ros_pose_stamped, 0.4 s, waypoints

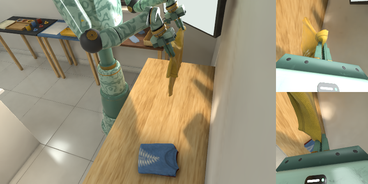R 496 -159 503, 48 0 -88, 88 0 48, 3. L 493 129 500, 47 0 -88, 88 0 47, 5. Base. Camera 634 -915 1015, -30 64 -71, 94 34 -9
right_pose: {position: {x: 0.4957, y: -0.1588, z: 0.5032}, orientation: {x: 0.685, y: 0.685, z: 0.173, w: 0.174}}
right_gripper: {position: 0.0030}
left_pose: {position: {x: 0.4931, y: 0.1293, z: 0.4997}, orientation: {x: 0.686, y: 0.687, z: 0.170, w: 0.170}}
left_gripper: {position: 0.0050}
base: {forward: 0.0000, left: 0.0000, turn_left: 0.000}

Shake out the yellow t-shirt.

right_pose: {position: {x: 0.5179, y: -0.1614, z: 0.5082}, orientation: {x: 0.686, y: 0.687, z: 0.170, w: 0.171}}
right_gripper: {position: 0.0021}
left_pose: {position: {x: 0.5200, y: 0.1283, z: 0.5047}, orientation: {x: 0.688, y: 0.687, z: 0.165, w: 0.165}}
left_gripper: {position: 0.0028}
base: {forward: 0.0003, left: -0.0001, turn_left: 0.001}
